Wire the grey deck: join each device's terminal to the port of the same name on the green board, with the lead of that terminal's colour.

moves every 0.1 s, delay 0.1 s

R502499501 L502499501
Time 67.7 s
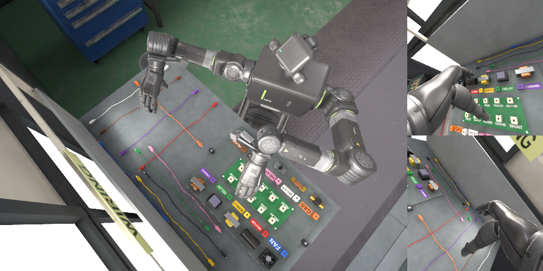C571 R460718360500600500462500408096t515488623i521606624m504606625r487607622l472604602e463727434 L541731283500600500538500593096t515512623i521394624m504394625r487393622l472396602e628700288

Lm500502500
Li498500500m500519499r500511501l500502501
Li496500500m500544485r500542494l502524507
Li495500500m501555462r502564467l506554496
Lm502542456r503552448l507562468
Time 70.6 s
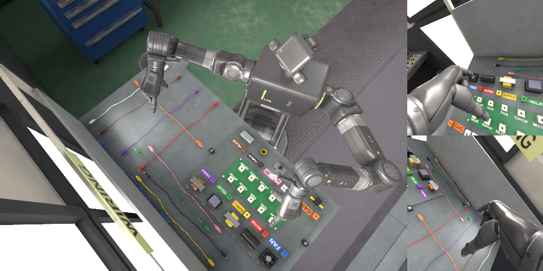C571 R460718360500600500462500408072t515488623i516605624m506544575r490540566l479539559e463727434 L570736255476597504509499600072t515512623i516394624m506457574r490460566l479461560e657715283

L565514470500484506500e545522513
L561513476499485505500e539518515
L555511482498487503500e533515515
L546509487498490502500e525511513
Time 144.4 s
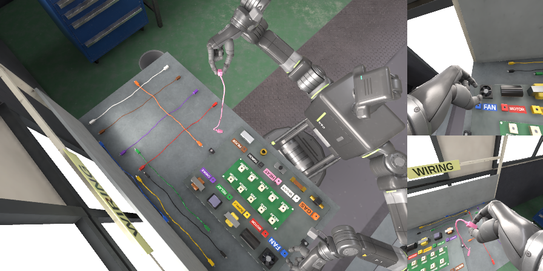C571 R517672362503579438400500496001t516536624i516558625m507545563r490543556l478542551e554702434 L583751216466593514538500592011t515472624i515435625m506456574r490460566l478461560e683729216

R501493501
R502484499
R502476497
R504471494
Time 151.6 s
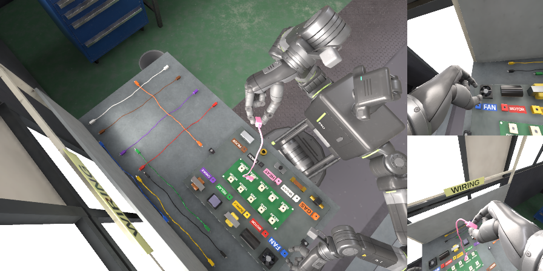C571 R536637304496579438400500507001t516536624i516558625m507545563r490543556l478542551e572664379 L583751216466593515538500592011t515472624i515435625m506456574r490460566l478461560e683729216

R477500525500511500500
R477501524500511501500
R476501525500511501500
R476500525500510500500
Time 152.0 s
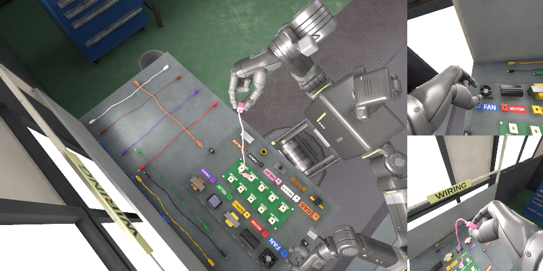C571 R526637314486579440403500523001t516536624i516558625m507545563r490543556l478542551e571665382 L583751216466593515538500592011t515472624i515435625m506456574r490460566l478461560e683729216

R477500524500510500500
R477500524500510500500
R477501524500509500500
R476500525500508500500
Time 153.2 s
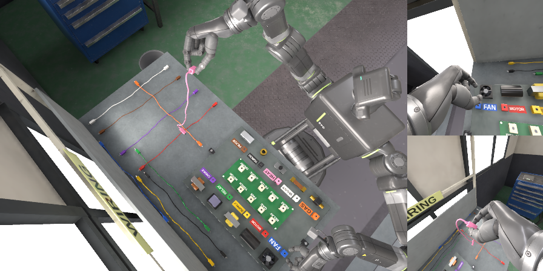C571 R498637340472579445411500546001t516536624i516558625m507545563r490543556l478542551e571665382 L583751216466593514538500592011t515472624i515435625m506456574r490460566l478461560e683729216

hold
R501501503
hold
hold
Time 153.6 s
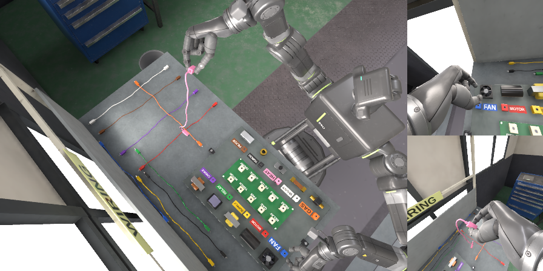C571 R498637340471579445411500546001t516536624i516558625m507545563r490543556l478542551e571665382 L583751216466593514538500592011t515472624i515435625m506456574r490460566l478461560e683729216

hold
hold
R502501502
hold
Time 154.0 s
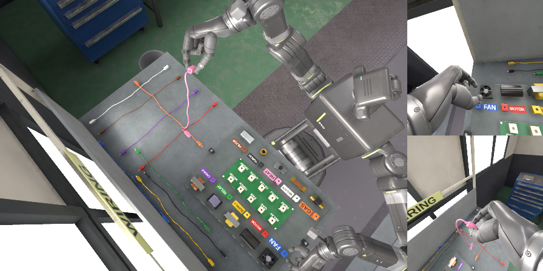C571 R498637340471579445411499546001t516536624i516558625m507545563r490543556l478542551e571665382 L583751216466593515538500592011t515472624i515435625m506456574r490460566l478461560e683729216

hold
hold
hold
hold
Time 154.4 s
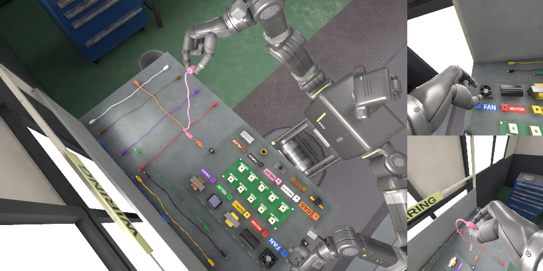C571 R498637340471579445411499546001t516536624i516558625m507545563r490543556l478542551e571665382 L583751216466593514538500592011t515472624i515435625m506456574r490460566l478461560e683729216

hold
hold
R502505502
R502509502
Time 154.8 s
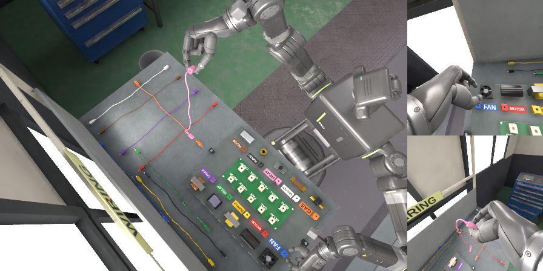C571 R498637340471579445411499546001t516536624i516558625m507545563r490543556l478542551e571665382 L583751216466593514538500592011t515472624i515435625m506456574r490460566l478461560e683729216

R501516503e484511520
R500521503e482513523
R501527503
R502530503
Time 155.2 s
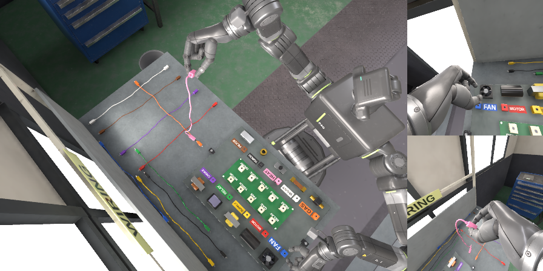C571 R498642340471579446411499546001t516536624i516558625m507545563r490543556l478542551e564669392 L583751216466593515538500592011t515472624i515435625m506456574r490460566l478461560e683729216

R501535503
R500537502
R501537501
R501536502e488519516
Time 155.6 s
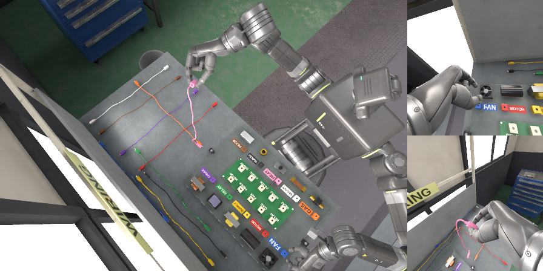C571 R498656340471579445411499546001t516536624i516558625m507545563r490543556l478542551e556679404 L583751216466593515538500592011t515472624i515435625m506456574r490460566l478461560e683729216

R501534502
R501532502
R501529502
R500524502
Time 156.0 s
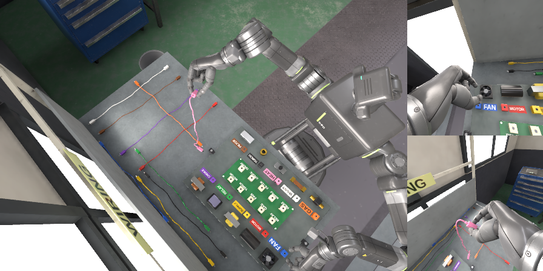C571 R498670340471579445411499546001t516536624i516558625m507545563r490543556l478542551e552687412 L583751216466593514538500592011t515472624i515435625m506456574r490460566l478461560e683729216

R500517502
R501511502
R501507502
R501506502
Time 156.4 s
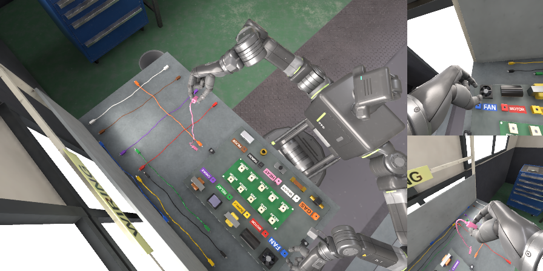C571 R498678340471579445411499546001t516536624i516558625m507545563r490543556l478542551e550692415 L583751216466593515538500592011t515472624i515435625m506456574r490460566l478461560e683729216

R500504502
R500503502
hold
hold
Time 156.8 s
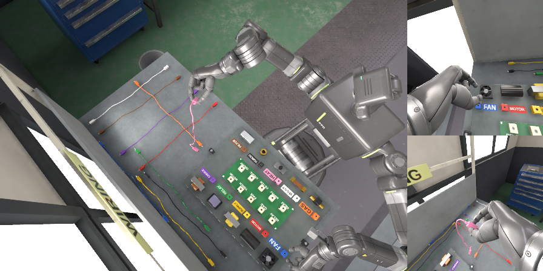C571 R498680340471579445411499546001t516536624i516558625m507545563r490543556l478542551e550693416 L583751216466593514538500592011t515472624i515435625m506456574r490460566l478461560e683729216

R501498502
R501497502
R500496502
R500496502
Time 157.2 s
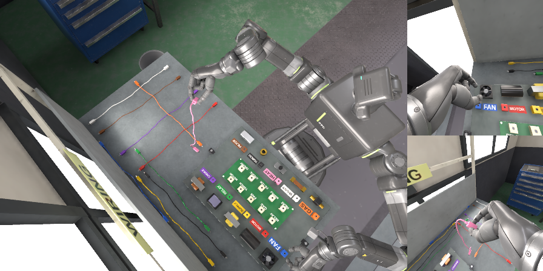C571 R498680340471579445411499546001t516536624i516558625m507545563r490543556l478542551e550693416 L583751216466593514538500592011t515472624i515435625m506456574r490460566l478461560e683729216

R500495502
R501495502
R501495502
R501495502
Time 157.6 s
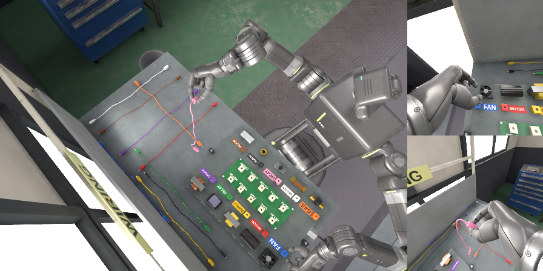C571 R498678340471579445411500546001t516536624i516558625m507545563r490543556l478542551e550692415 L583751216466593514538500592011t515472624i515435625m506456574r490460566l478461560e683729216

R501493501
R501490501
R500489502e503490491
R500490503
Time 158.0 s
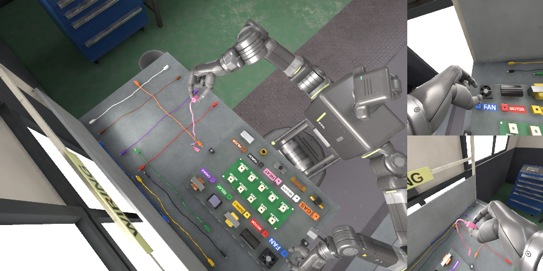C571 R498675340471579445411499546001t516536624i516558625m507545563r490543556l478542551e550691414 L583751216466593514538500592011t515472624i515435625m506456574r490460566l478461560e683729216

R500493502
R501496501
hold
hold
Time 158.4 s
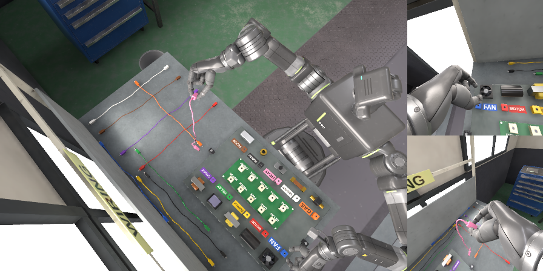C571 R498672340471579445411499546001t516536624i516558625m507545563r490543556l478542551e551688413 L583751216466593514538500592011t515472624i515435625m506456574r490460566l478461560e683729216

hold
hold
hold
R499499502
hold
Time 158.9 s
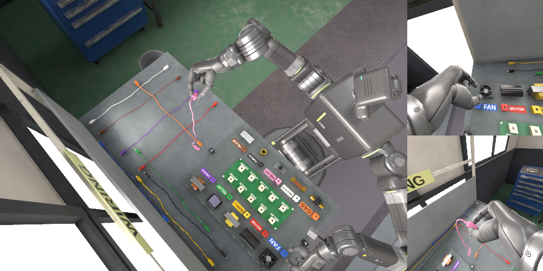C571 R498672340471579445411499546001t516536624i516558625m507545563r490543556l478542551e551688413 L583751216466593515538500592011t515472624i515435625m506456574r490460566l478461560e683729216

hold
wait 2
R501500501
R503500497 B501498497
R505500492500499500500 B501496493
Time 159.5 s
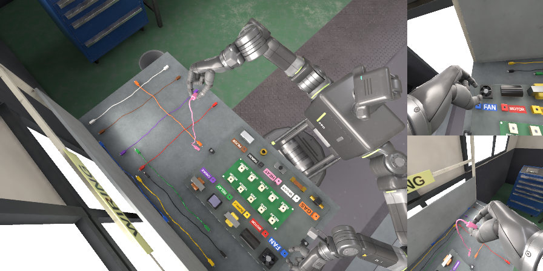C571 R498672339471579445411499546001t516536624i516558625m507545563r490543556l478542551e551688412 L583751216466593515538500592011t515472624i515435625m506456574r490460566l478461560e683729216

R505500487500498500500 B502495490
R506500484499497499500 B502493487
R510499478499496500500i502483493 B503491484
R511499475500496500500 B503490481
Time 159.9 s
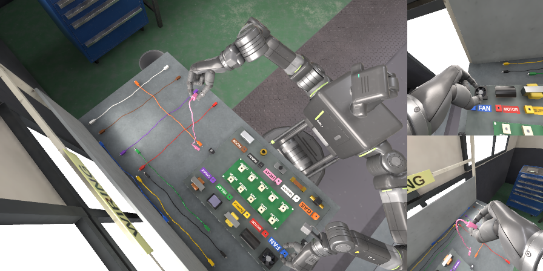C571 R498672339472579445411500546001t516536624i516558625m507545563r490543556l478542551e551687413 L576751220466593516541500591011t515472624i515435625m506456574r490460566l478461560e678729217

R512500473500496500500 B504490479
R512500470500496500500e501492476 B504489478
R513500469499495500500 B504488477
R514499469499495500500 B504487477
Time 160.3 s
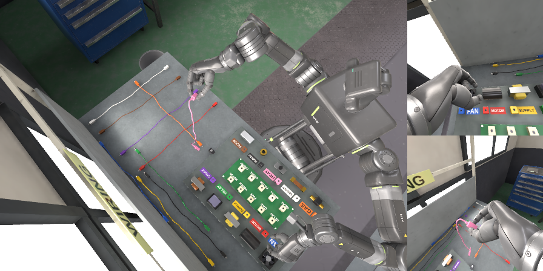C571 R498672339471579446411500546001t516536624i516558625m507545563r490543556l478542551e550685415 L565751228467593518547500588011t515472624i515435625m506456574r490460566l478461560e667729219

R514500470500495500500 B504488477
R513500469500496500500 B504488477
R513499470500496500500 B503489478
R512499474499496500500 B503490480
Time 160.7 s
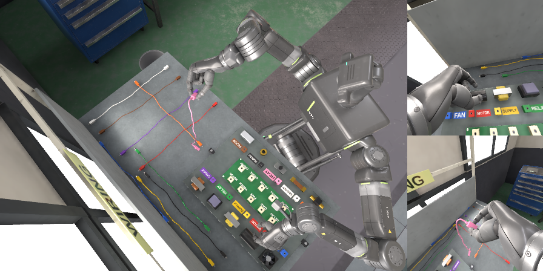C571 R497672340471579445411500546001t516536624i516558625m507545563r490543556l478542551e550683417 L553751239468593520553500585011t515472624i515435625m506456574r490460566l478461560e654729222

R511499478499496500500e502495480 B503491483
R509499481500497501500 B503492485
R506500485500498501500 B502494489
R505500491500498500500 B501496492
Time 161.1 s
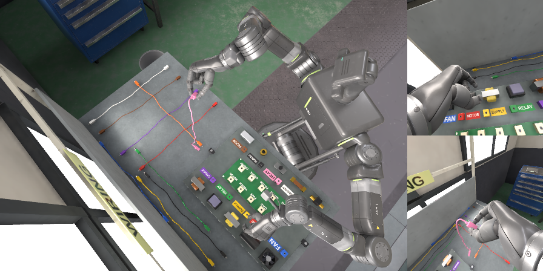C571 R497672340471579445411499546001t516536624i516558625m507545563r490543556l478542551e551681419 L545751246470593521556500583011t515472624i515435625m506456574r490460566l478461560e644729225

R504500495 B501497495
R503499499
hold
hold
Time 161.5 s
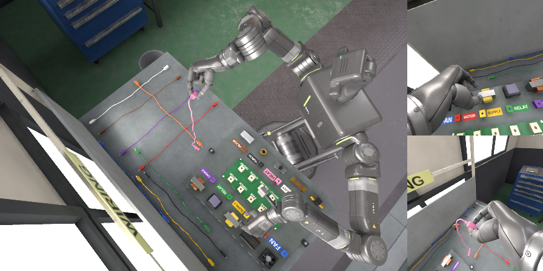C571 R497672340471579445411500546001t516536624i516558625m507545563r490543556l478542551e551681419 L543751248470593522558500582011t515472624i515435625m506456574r490460566l478461560e641729226

hold
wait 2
L498500506t500503500i500497500
L495503512499500499500
L487507526499499498500
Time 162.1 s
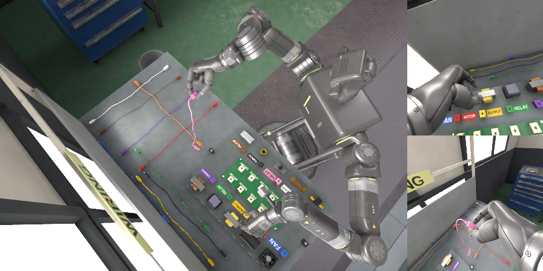C571 R497672340471579445411500546001t516536624i516558625m507545563r490543556l478542551e551681419 L542751249470593522557500582012t515472624i515434625m506456574r490460566l478461560e640729226

L479511540498499497500
L473514551497498497500
L470515555497498497500e443501522
L470515557497498497500e442500528
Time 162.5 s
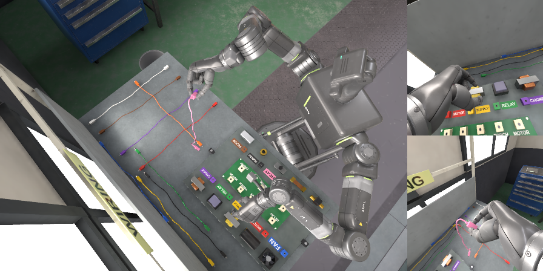C571 R497672340471579445411500546001t516536624i516558625m507545563r490543556l478542551e551681419 L535755263473594519556500583015t515475624i515432625m506456574r490460566l478461560e625730231

L470514557497498496500e444500533
L470514556498498496500e446502538
L470514556498498496500e449503543
L470515556498498496500e453504547
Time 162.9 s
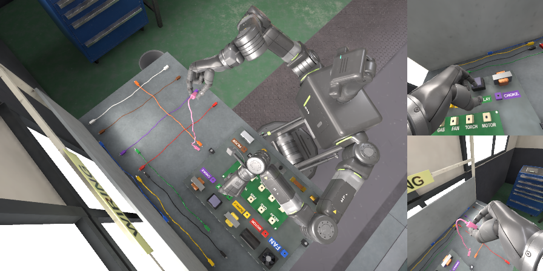C571 R497672340471579445411500546001t516536624i516558625m507545563r490543556l478542551e551681419 L523762286477596515554500584015t515475624i515432625m506456574r490460566l478461560e601730245

L469514557497498497500e457503552
L471515555497498497500e463504553
Rt500514495 L473515553498498497500e468505555
L478515543499499497500e477506546
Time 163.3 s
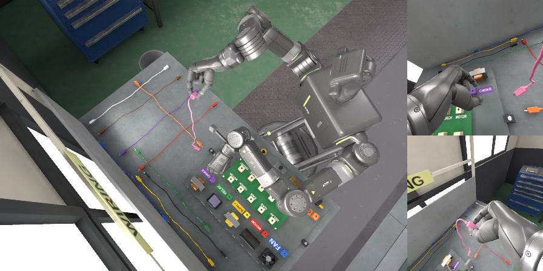C571 R497672340471579445411500546001t516536624i516558625m507545563r490543556l478542551e551681419 L510768308483598510551500586015t515475624i515432625m506456574r490460566l478461560e583730266

L483515532e485506535
L492513517
L498507507500500501500
L501503502
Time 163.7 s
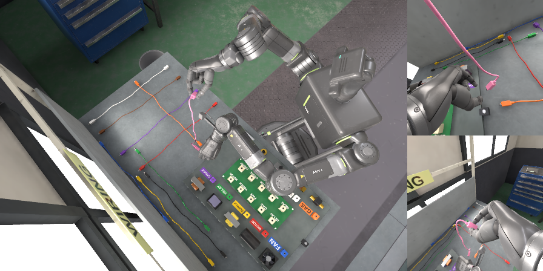C571 R497672340471579445411500546001t515536624i516558625m507545563r490543556l478542551e551681419 L503774322486599509550499586015t515475624i515432625m506456574r490460566l478461560e576732281

hold
hold
hold
hold
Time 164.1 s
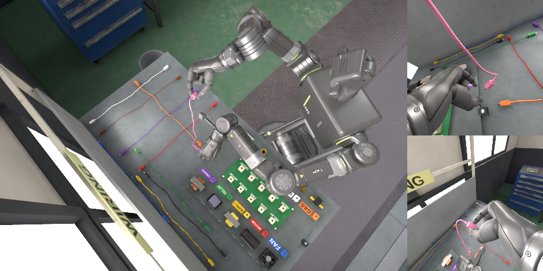C571 R497672340471579445411500546001t515536624i516558625m507545563r490543556l478542551e551681419 L503775322485598509550500587015t515475624i515432625m506456574r490460566l478461560e576733281

L496500503499500499500
L491500506
L484501511498500500500e494495520
L481500513e493490524
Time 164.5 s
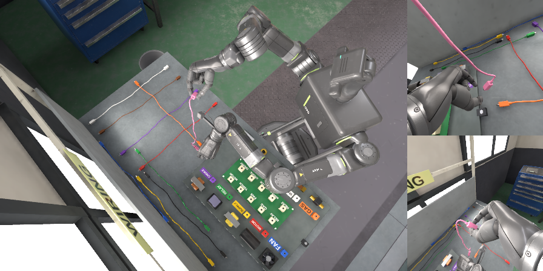C571 R497672340471579445411500546001t515536624i516558625m507545563r490543556l478542551e551681419 L501776323486599508550500586015t515475624i515432625m506456574r490460566l478461560e575733284

L484499511499500500500e495492521
Rt502514495 L490499506
L496500503
hold
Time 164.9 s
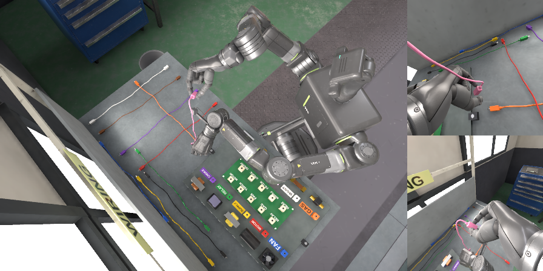C571 R497672341471579445411500546001t515536624i516558625m507545563r490543556l478542551e551681419 L495776327486599507550501586015t515475624i515432625m506456574r490460566l478461560e573729292

hold
hold
Lt500496500i500502500
Lt500494500i500505500
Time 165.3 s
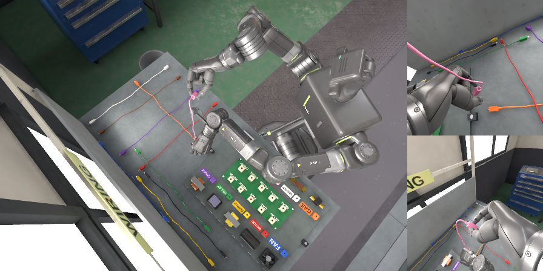C571 R497672340471579445411500546001t515536624i516558625m507545563r490543556l478542551e551681419 L494776327486599507550501586015t515475624i515432625m506456574r490460566l478461560e573730293

hold
Lt500495500i500505500
Lt500496500i500505500
Lt500496500i500505500
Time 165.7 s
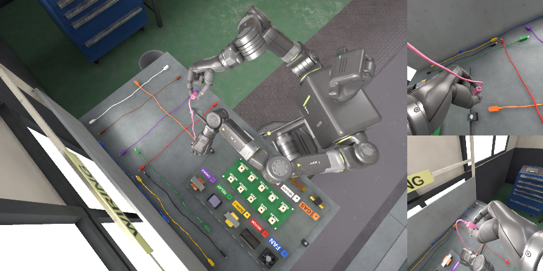C571 R497672340471579445411500546001t515536624i516558625m507545563r490543556l478542551e551681419 L494776327486599507550501586007t515469624i515437625m506456574r490460566l478461560e573730293

Lt500496500i501505500
Lt500495500i501505500
Lt500494498i501506498m500500499r500500499
Lt501488495i502512495m500500497r500500497l501500497
